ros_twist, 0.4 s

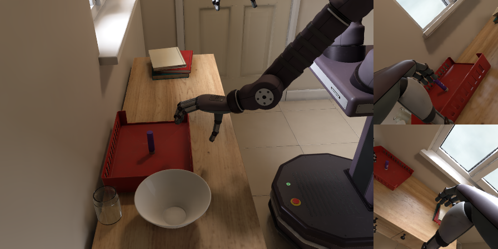R 528 -80 357, 0 0 -100, 100 0 0, 114, tips 15 -24 137, 21 109 141, 4 109 141, -13 110 136, -28 111 118. L 702 325 112, 43 -8 -90, -81 40 -43, 96, tips 15 13 140, 21 -98 141, 4 -98 141, -12 -98 136, -28 -101 121. Camera 746 1143 694, -1 -82 -57, -100 4 -3

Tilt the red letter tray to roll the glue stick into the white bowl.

right_twist: {linear: {x: 0.000, y: 0.000, z: 0.000}, angular: {x: 0.00, y: 0.00, z: 0.00}}
right_gripper: {position: 0.114}
right_thumb: {thumb_x: 0.000, thumb_y: 0.000, thumb_z: 0.000}
right_index: {index_x: 0.000, index_y: 0.000, index_z: 0.000}
right_middle: {middle_x: 0.000, middle_y: 0.000, middle_z: 0.000}
right_ring: {ring_x: 0.000, ring_y: 0.000, ring_z: 0.000}
right_little: {little_x: 0.000, little_y: 0.000, little_z: 0.000}
left_twist: {linear: {x: -0.002, y: -0.009, z: -0.003}, angular: {x: -0.01, y: 0.00, z: -0.02}}
left_gripper: {position: 0.096}
left_thumb: {thumb_x: 0.000, thumb_y: 0.000, thumb_z: 0.000}
left_index: {index_x: 0.000, index_y: 0.000, index_z: 0.000}
left_middle: {middle_x: 0.000, middle_y: 0.000, middle_z: 0.000}
left_ring: {ring_x: 0.000, ring_y: 0.000, ring_z: 0.000}
left_little: {little_x: 0.000, little_y: 0.000, little_z: 0.000}
